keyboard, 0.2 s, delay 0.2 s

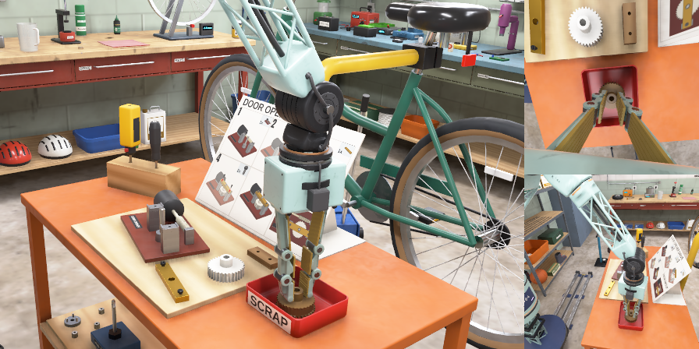R 86 571 975, 0 100 0, 90 0 43, 25. Camera 1474, 1 35 94, 100 -4 0

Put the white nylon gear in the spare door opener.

> z20
